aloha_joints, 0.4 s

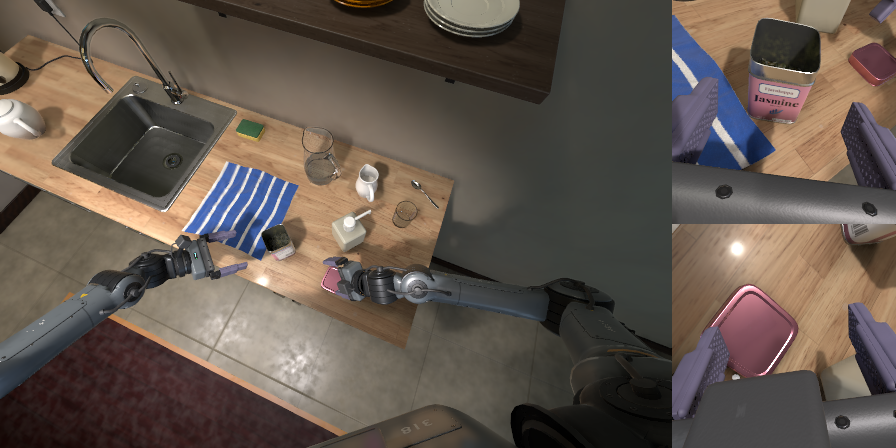R joints 14 43 -66 111 -15 -39 -13, 351 -51 80, 39 47 -79, 85 13 50, 94. L joints 63 54 -111 81 -4 39 -132, 489 201 150, 15 -87 -47, -99 -17 0, 94. Torso joints 786. Base. Camera 214 -15 881, 35 -10 -93, -28 -96 0
[1.102, 0.944, -1.930, 1.414, -0.065, 0.684, -2.296, 1.00, 0.242, 0.743, -1.157, 1.938, -0.256, -0.683, -0.223, 1.00, 0.786, 0.000, 0.000, 0.000]

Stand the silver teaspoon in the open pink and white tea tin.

[1.101, 0.944, -1.930, 1.415, -0.064, 0.682, -2.296, 1.00, 0.335, 0.774, -1.276, 1.946, -0.218, -0.676, -0.644, 1.00, 0.786, 0.000, 0.000, 0.000]
